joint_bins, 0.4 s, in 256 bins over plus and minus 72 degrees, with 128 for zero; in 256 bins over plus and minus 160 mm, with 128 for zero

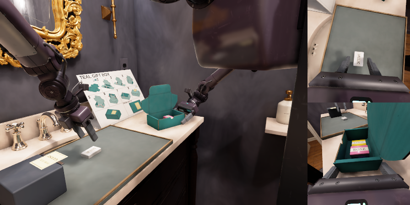R joints 62 27 -110 39 -20 64 -145, 559 -124 15, -7 87 -49, 100 8 0, 106. L joints 74 88 -104 109 -41 5 -128, 407 349 86, 24 -35 -90, -82 -57 0, 52. Torso joints 911. Base. Camera -221 409 344, 86 -44 -24, -46 -89 -3

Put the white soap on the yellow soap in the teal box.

128 128 128 128 128 128 128 239 126 126 127 126 131 128 127 121 128 128 128 128
